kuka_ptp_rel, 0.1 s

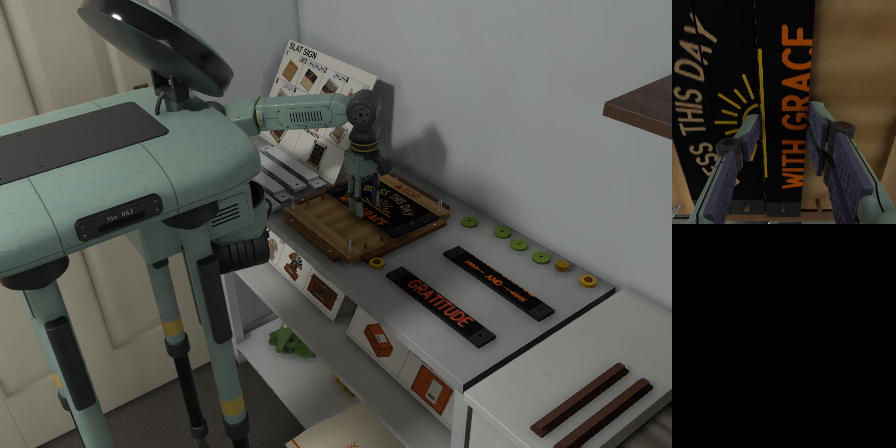R joints -75 103 74 121 70 96 42, 609 85 35, 0 0 -100, -100 0 0, 45. Torso joints 570. Base. Camera -187 -972 848, 46 70 -55, 81 -58 -5

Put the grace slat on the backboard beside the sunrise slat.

GRIP(59.0)
